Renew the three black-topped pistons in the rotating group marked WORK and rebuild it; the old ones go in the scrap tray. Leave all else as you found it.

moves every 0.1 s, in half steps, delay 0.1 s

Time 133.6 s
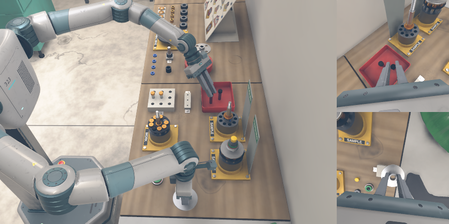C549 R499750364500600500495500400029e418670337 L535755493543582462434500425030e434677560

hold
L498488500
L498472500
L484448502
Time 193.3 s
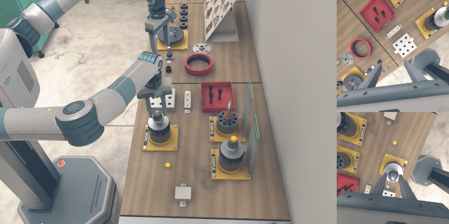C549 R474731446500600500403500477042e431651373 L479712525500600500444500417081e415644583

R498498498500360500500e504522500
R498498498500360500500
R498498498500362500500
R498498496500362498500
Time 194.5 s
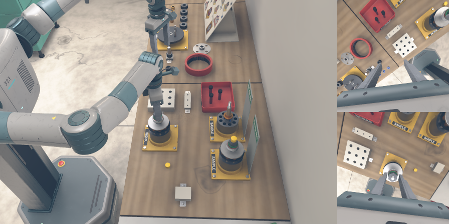C549 R474731446500600500518500402042e432657371 L479712525500600500444500417081e415644583

R498498498500500500466
hold
R498498496500508498500e500494504
R498498496500544500500e498490502
R498498496500586500500
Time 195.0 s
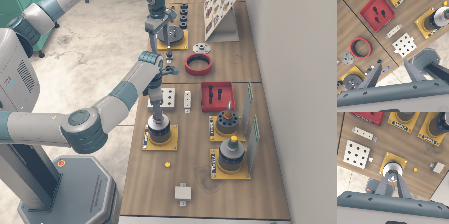C549 R474731446500600500518500402029e432657371 L479712525500600500444500417081e415644583

R498498498500616500500
R498498498500628500500
R498498498500632500500
R498498498500634500500e499484508
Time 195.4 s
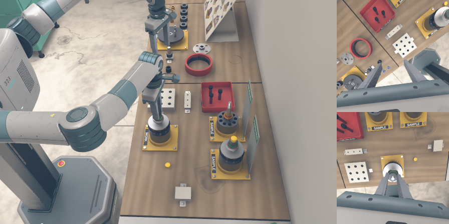C549 R474731446500600500462500407029e432655372 L479712525500600500444500417081e415644583

R498498498500634500500
R498498498500634500500
R498498498500634500500
R498498498500634500500e497482508
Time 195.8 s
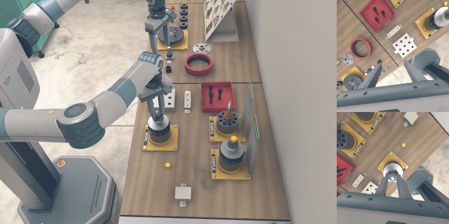C549 R474731446500600500408500460029e432652372 L479712525500600500444500417081e415644583

R498498498500634500500
R498498498500634500500
R500498498500634500500
R500498498500634500500e497480512
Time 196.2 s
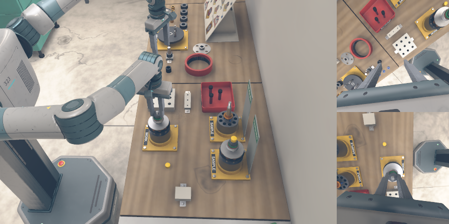C549 R474731446500600500407500536029e431648373 L479712525500600500444500417081e415644583

R500498498500634500500
R500498498500634500500
R500498498502634500500e496474515
R500498498502634500500
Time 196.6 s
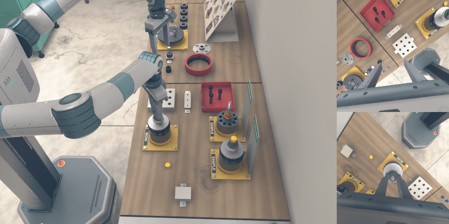C549 R474731446500600500459500591029e430644375 L479712525500600500444500417081e415644583

R500498498502634500500
R500498498502634500500
R500498498500634500500
R500498498500634500500
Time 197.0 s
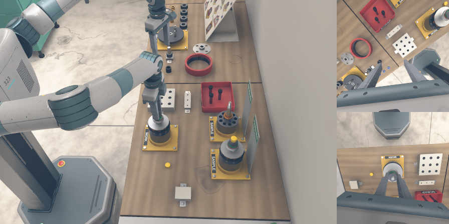C549 R474731446500600500534500594029e429639377 L479712526500600500445500417081e415644583

R500498498500634500500e490468523
R500498496502634500500
R500498496500634500500
R500498496500628500500
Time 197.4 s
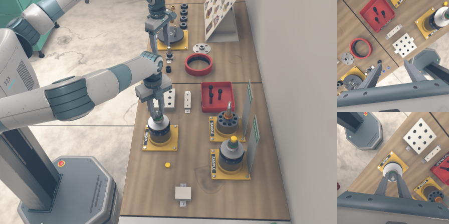C549 R474732446500600500590500543029e428633381 L479712525500600500444500417081e415644583

R500498496500592500500
hold
hold
R500498496500504498500
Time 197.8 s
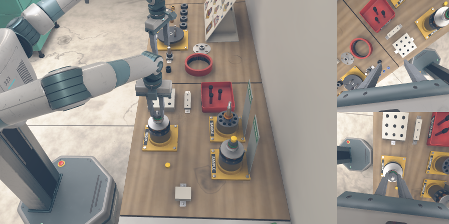C549 R474732446500600500599500486029e426629384 L479712526500600500444500417081e415644583

hold
hold
hold
R500498496500498500513
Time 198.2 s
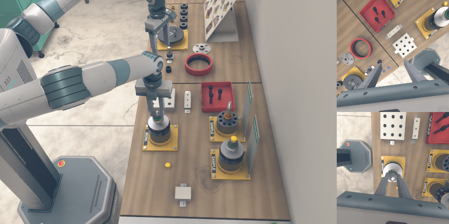C549 R474732446500600500599500484029e426629384 L479712525500600500444500417081e415644583

hold
hold
hold
R496498498500476498500
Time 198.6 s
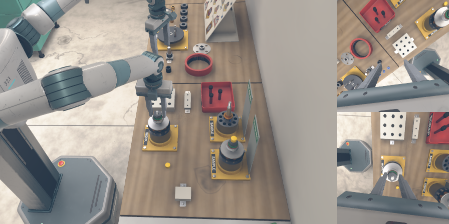C549 R475732446500600500599500485042e426629384 L479712525500600500444500417081e415644583

R496498498500434498500
R496498498500394500500
R498498498500370500500
R498498498500364500500
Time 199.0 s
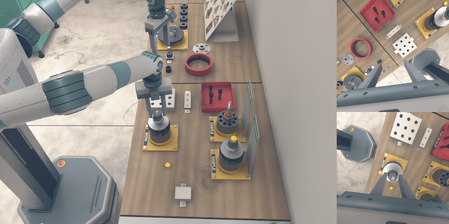C549 R474731446500600500597500523042e427631382 L479712526500600500444500417081e415644583

R498498498500362500500
R498498498500362500500e510538483
R498498498500362500500
R498498498500362500500
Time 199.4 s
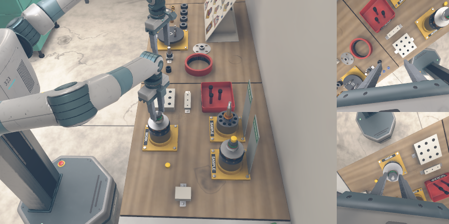C549 R474731446500600500551500586042e429637378 L479712525500600500444500417081e415644583

R498500498500362500500
R498498496500360500500
R498498498502360500500e507530489
R498498498502360500500
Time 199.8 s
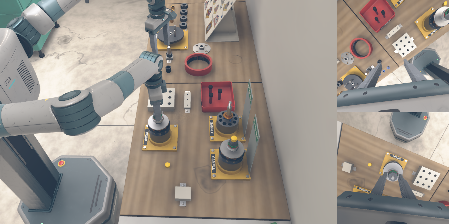C549 R474731446500600500473500596042e430643376 L479712525500600500444500417081e415644583

R498498498500362500500
R498498498500362498500
R498498498500362500500
R498500496500362500500
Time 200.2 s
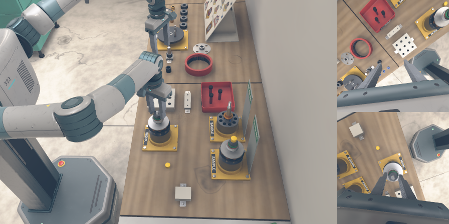C549 R474731446500600500412500547042e431647374 L479712525500600500444500417081e415644583

R498498498500362500500e506524499
R496498498500362500500
R496498498500360500500
R496498498500360500500
